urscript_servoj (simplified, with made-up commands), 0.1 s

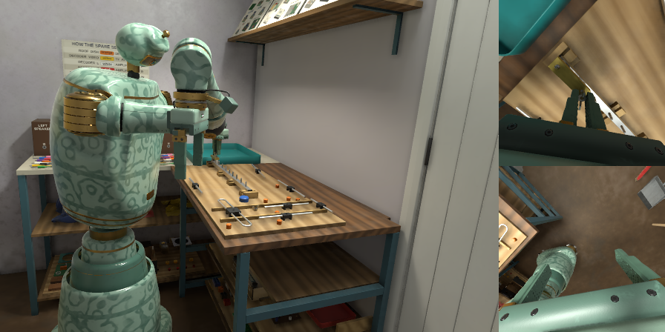R joints 97 -24 59 114 8 163 15, 412 -390 271, 0 0 -100, 0 -100 0, 110. L joints 119 120 -105 107 120 -114 91, 249 612 105, 1 0 -100, 90 -43 1, 13. Torso joints 250. Base. Camera 614 -1061 440, -11 97 -23, 99 13 6
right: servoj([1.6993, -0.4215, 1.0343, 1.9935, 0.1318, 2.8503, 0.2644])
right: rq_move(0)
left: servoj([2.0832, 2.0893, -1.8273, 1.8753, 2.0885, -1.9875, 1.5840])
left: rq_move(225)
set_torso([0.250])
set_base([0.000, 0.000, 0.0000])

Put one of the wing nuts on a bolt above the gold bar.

left: servoj([2.0871, 2.0908, -1.8431, 1.8736, 2.0736, -1.9704, 1.5741])
left: rq_move(255)
set_base([0.000, 0.000, 0.0001])
